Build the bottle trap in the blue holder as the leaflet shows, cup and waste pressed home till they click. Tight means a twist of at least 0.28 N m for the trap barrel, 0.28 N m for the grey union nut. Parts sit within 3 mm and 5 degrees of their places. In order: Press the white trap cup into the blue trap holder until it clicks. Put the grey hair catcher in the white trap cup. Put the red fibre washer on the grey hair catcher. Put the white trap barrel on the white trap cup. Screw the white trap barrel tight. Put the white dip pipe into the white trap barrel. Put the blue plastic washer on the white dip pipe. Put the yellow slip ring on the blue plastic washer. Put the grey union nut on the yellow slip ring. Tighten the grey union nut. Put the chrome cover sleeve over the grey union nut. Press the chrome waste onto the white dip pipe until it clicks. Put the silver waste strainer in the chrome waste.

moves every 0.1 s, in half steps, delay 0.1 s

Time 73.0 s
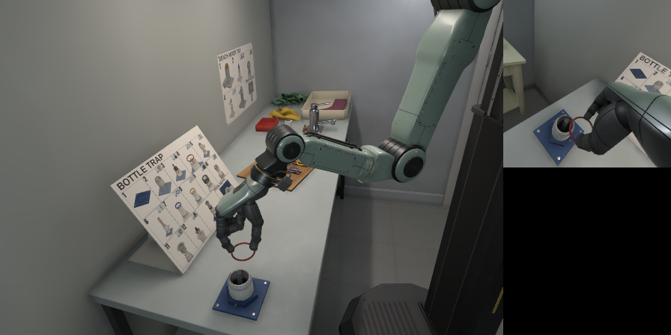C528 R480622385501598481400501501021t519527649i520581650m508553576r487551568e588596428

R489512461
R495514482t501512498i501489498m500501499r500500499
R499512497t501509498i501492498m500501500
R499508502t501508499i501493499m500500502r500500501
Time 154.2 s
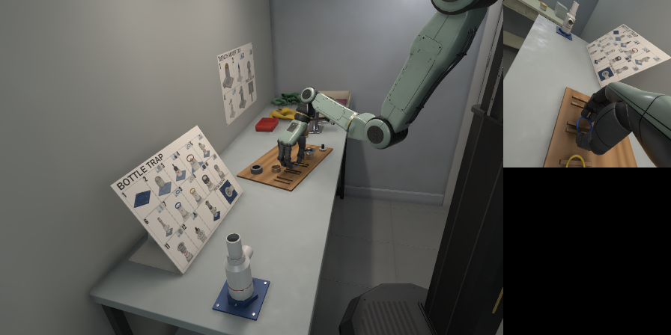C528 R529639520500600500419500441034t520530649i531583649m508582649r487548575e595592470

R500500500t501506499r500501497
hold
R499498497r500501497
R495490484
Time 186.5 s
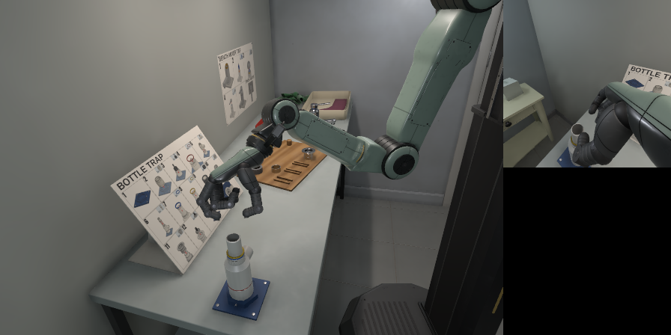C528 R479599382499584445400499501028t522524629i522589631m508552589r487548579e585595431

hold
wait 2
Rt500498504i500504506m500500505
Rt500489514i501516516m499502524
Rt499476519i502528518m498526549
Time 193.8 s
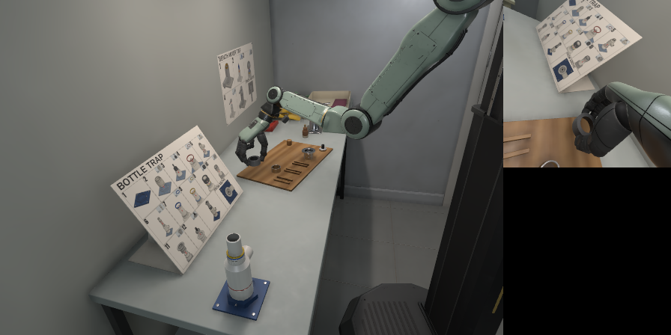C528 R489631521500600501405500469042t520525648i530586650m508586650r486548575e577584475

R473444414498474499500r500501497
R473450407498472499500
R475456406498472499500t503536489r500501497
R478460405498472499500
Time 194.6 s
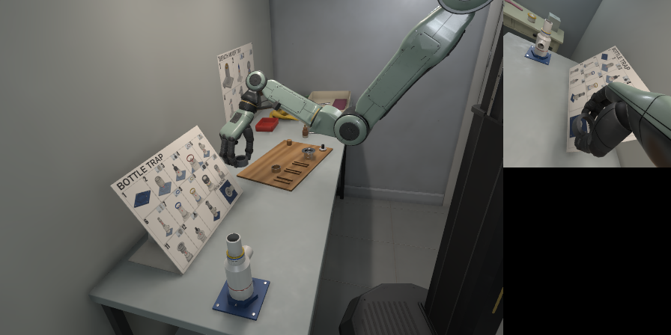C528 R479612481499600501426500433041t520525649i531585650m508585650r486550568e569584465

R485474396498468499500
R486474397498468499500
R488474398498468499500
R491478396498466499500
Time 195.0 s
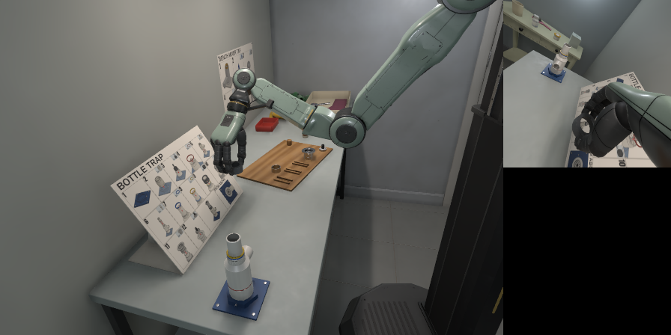C528 R476606458500600501445500417041t520525649i531585650m508585650r486551567e563582458

R493480397500466500500
R495480398500468500500
R497482396498470499500
R500484395498470499500
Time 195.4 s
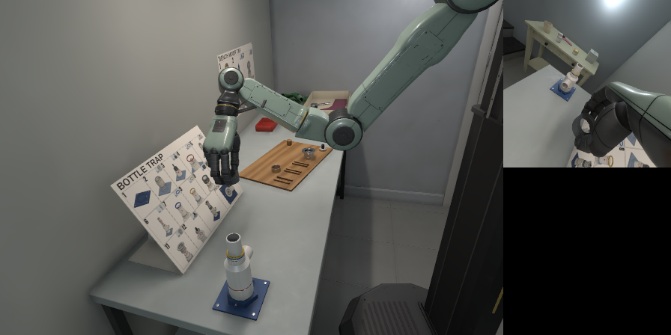C528 R474601435500600501467501405041t520525649i531585650m508585650r486551567e556580450

R502484396498470499500
R503484396498472499500
R506486395497472501500
R508488396497472501500
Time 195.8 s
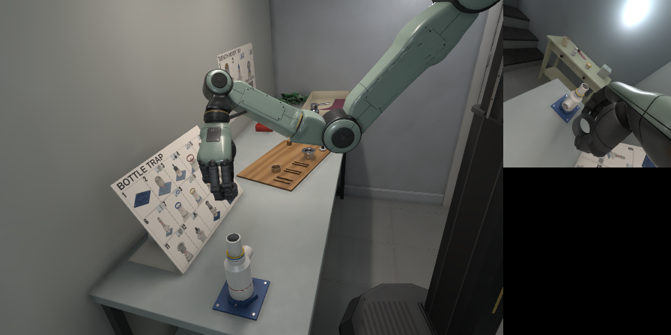C528 R475598411500600501489501401041t520525649i531585650m508585650r486551567e551577440

R512492397498474499500
R511492399500476500500
R513496407500480500500
R511502418498484499500
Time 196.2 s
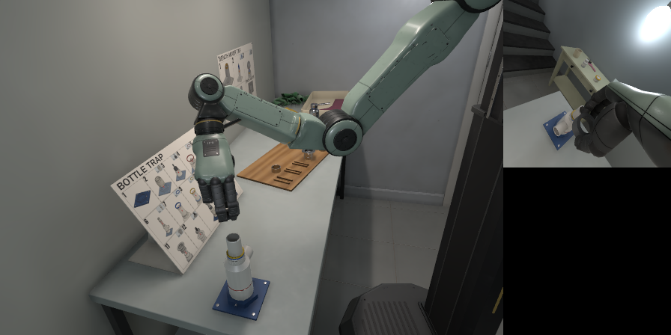C528 R477596388500600501509501400041t520525649i531585650m508585650r486551567e547574429

R509508440
R508514463497498501500
R505514483
R501512496
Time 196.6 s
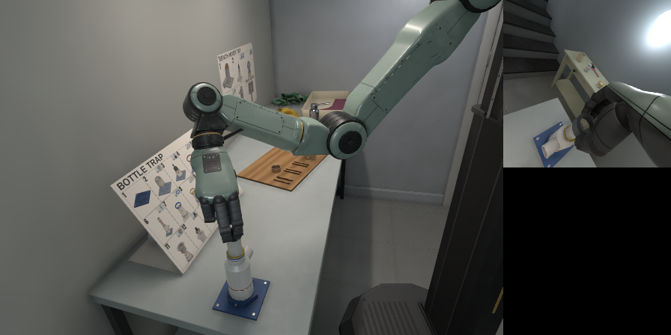C528 R479598377500600500515500401041t520525649i531585650m508585650r486551567e547572423

R498506499500500500500
R500502500
R500500500
hold
hold
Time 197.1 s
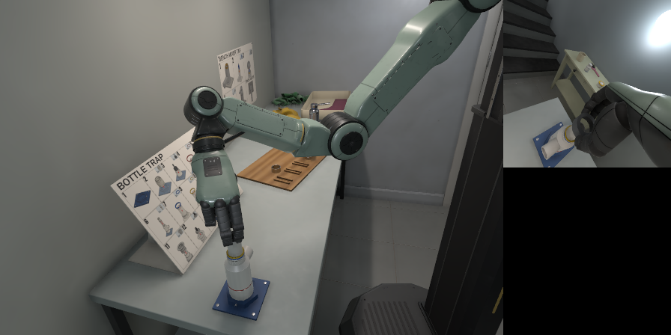C528 R479600376500600500515500401041t520525649i531585650m508585650r486551567e548573422

R501516503501500498500
R502532501
R500532500501500496500
R500522500
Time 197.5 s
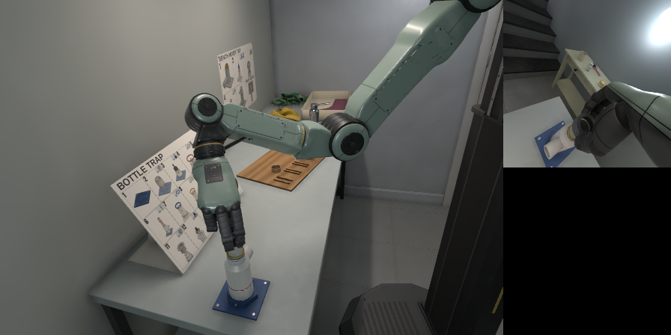C528 R479604376501600501515500401041t520525649i531585650m508585650r486551567e549574423

R500516500502500501500
R500514500
R500510500
R502508501
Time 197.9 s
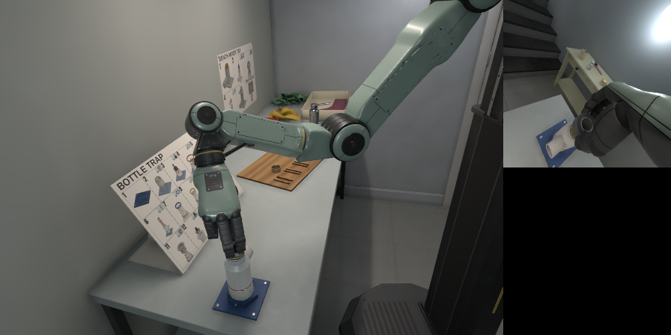C528 R479608376502600502515501401041t520525649i531585650m508585650r486551567e549574422

R500506500
hold
R500500500
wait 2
R500508500
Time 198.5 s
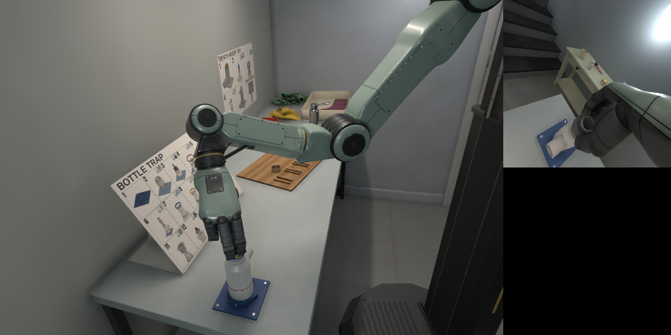C528 R479609376502600502515501401041t520525649i531585650m508585650r486551567e549574423

R500514500
R500522500
R502526501
R502524501
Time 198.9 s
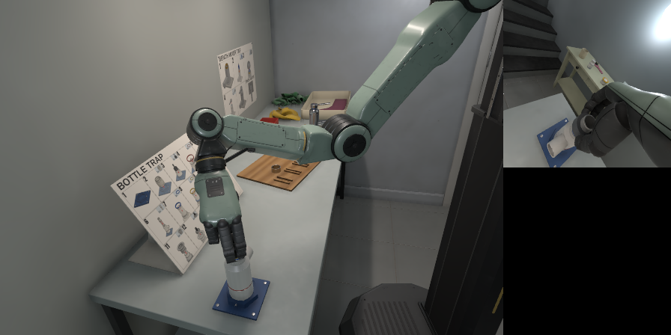C528 R479612376501600502515501401041t520525649i531585650m508585650r486551567e550575423

R500518500
R499510502
hold
hold
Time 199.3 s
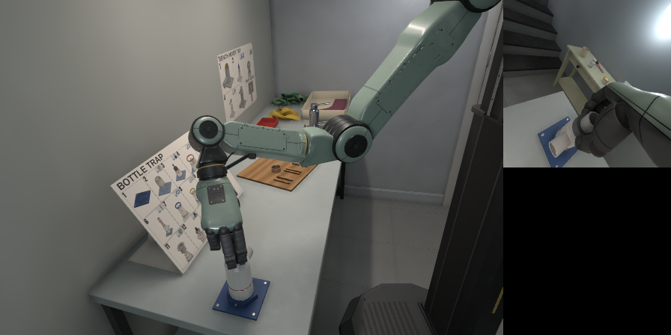C528 R479615376501600501515501401041t519525649i531585650m508585650r486551567e551575423

R501506503500514500500
R501506503500532500500
R501506503501556498500
R501506503501574498500
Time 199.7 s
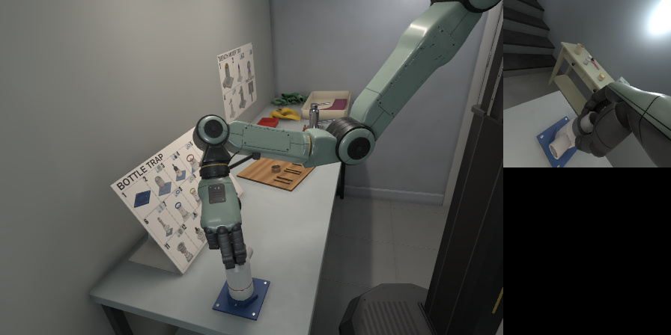C528 R479615376501600501504501400041t519525649i531585650m508585650r486551567e554578424

R501506503500580500500
R501506503500580500500
R502506501502578501500t505536489
R502506501502574501500
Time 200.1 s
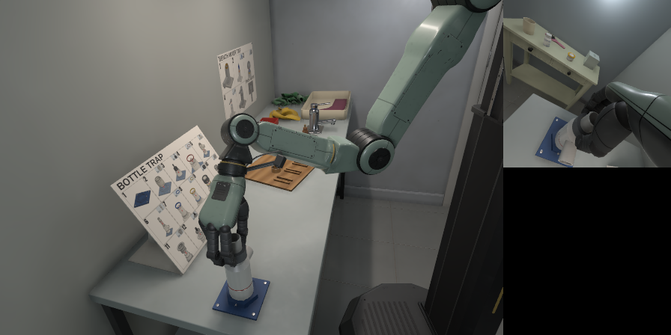C528 R479615376502600499448501415041t519525649i531585650m508586650r486551567e567587425

R502506501500572500500
R502506501500572500500
R502504501502574501500
R502504501502574501500
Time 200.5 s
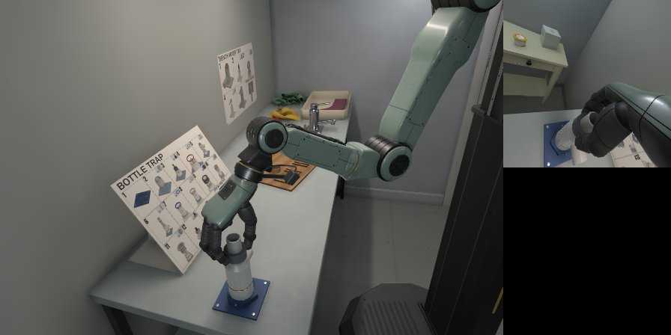C528 R479615377502600498411501455041t519525649i531585650m508585650r486551567e577591423

R502506501500572500500
R502504501500574500500
R502504501503576499500
R502504501503576499500
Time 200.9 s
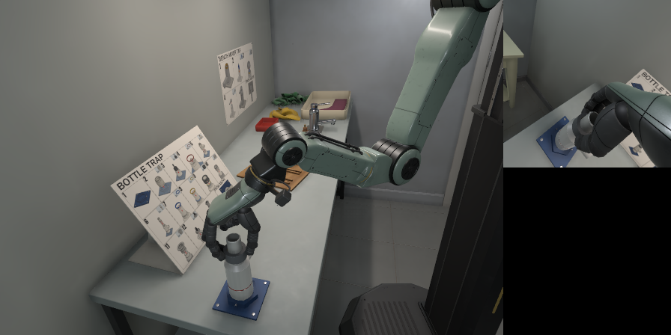C528 R479615377501600497400501510041t520525649i531586650m508585650r486551567e579591417

R502504501501578498500
R502504501501582498500
R502504501503584499500
R502504501503578499500
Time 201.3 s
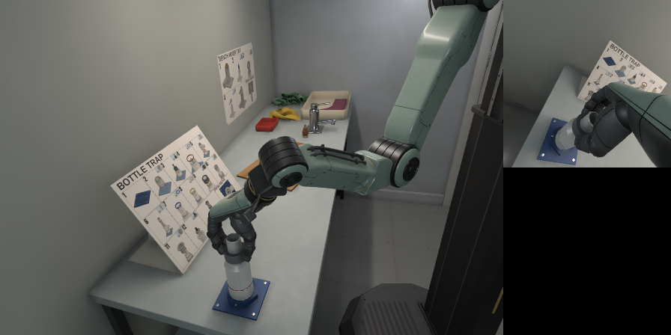C528 R479615377499600497423502564041t520525649i531586650m508585650r486551567e573586408

R502504501503548499500
hold
R502502501500504500500
hold
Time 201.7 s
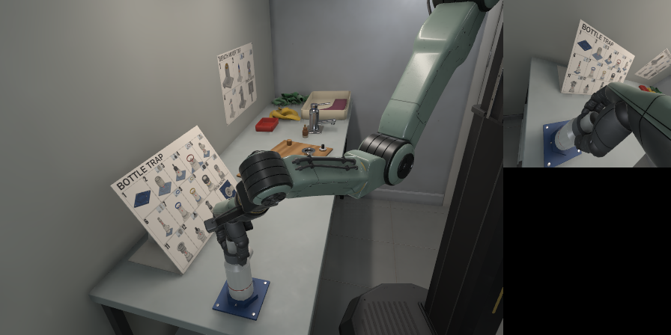C528 R479615377499600498451501587041t520525649i531586650m508585650r486551567e566580401

hold
Rt503527493i498486497m499487497
Rt501509498i499495499m500496499
Rt500499500i500501500m501500500
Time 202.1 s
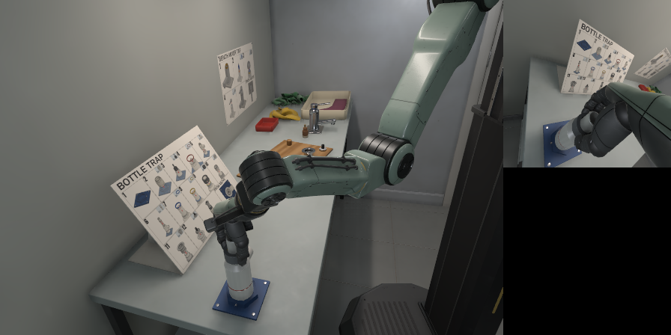C528 R479615377498600498452501588042t520525649i531586650m508585650r486551567e566580401

R500504500501498498500m500501500
R500504500501486498500
R500502500500468500500t499500500i500501500m500501500
R502500501500444500500t500498500i500503500m500503500
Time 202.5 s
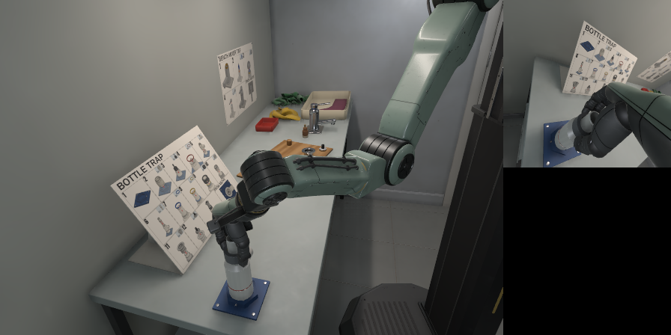C528 R479616377499600499445501584046t521522649i531588650m508587650r486551567e567581402

R500498500500426500500t500494500i500507500m500507500r500499503
R500500500500420500500t499495500m500507500r500497507
R499500502499420502500t499498500i500503500m500503500r500497508
R500500500497424501500r500499507
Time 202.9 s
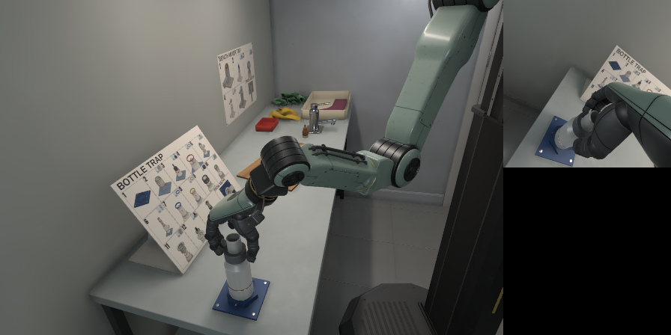C528 R479616377501600499409501542058t520517649i531594650m508595650r486549573e575588410

R500498500497426501500i500499500r500500505
R500498500499426502500t500501500
R500500500499428502500r500500502
R499500502500430500500
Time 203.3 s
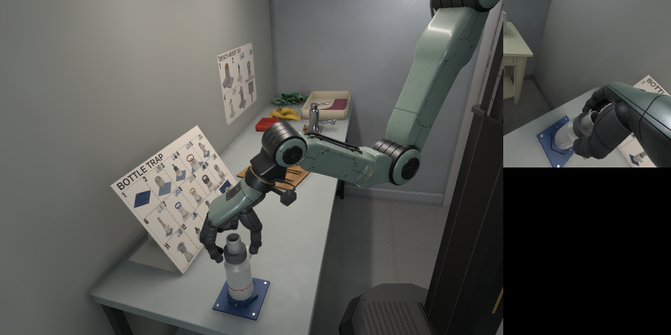C528 R479616376500600500401500486057t520518649i531594650m508594650r486548579e580592419

R497498501498430499500
R498498499498428499500
R500500500498428499500
R500500500498428499500
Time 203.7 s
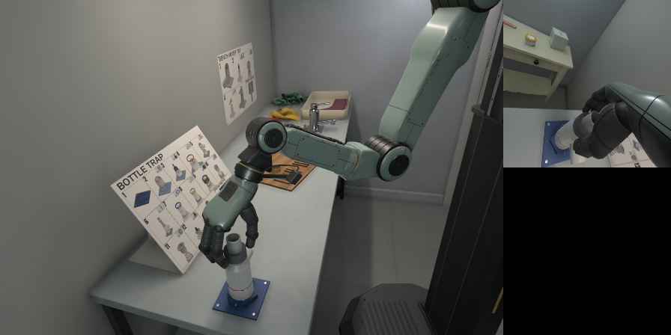C528 R479616377500600501423500436056t520518649i531594650m508594650r486548580e576591423

R497498501498424499500
R497498501498422499500
R498498499499420497500
R500498500499416497500
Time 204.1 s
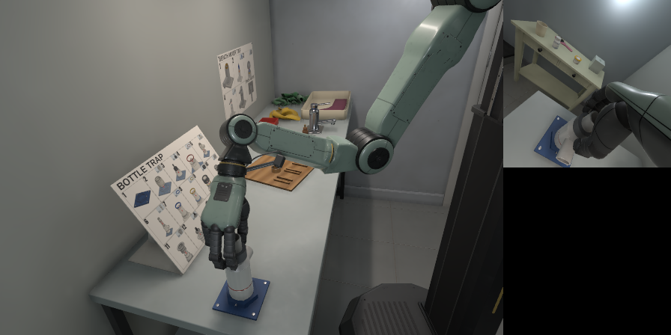C528 R479616377499600500471500404056t520518649i531594650m508594650r486548580e565586425

R500498500499414497500
R500498500501416498500
R500496500501428498500
R500496500501460498500
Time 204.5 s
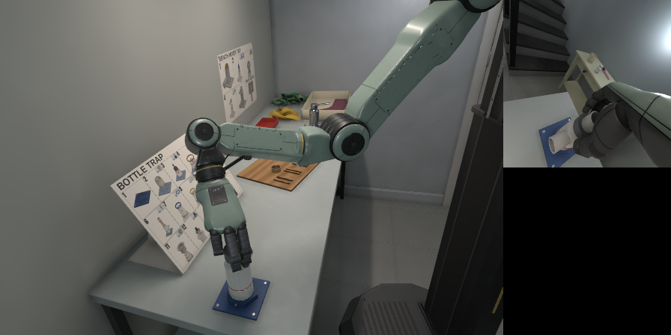C528 R479616376499600500534500406056t520518649i531594650m508594650r486548580e549574422

hold
hold
hold
Rt500502500i500497500m500497500
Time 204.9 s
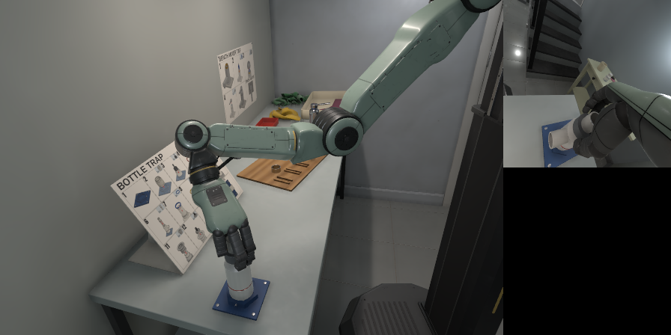C528 R479615377500600500544500410056t520518649i531594650m508594650r486548580e544569421

Rt500505500i500495500m500494500
Ri500495500
R500500500500502500500t500504500i500496500m500496500
R500500500500514500500
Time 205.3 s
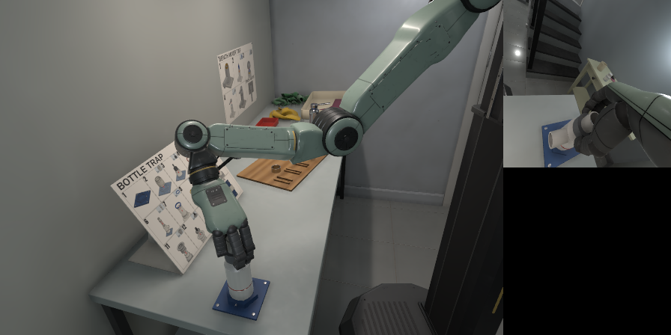C528 R479616376500600500544500410047t520522649i531589650m508589650r486548580e544569421

R500500500500532500500t500509498i499496499m500496498r500500497
R502500501500556500500t501516497i499493498m500493497r500500496
R502500501500576500500t502513498i499494499m500494498
R502500501499584502500i499494499m500494499r500500497
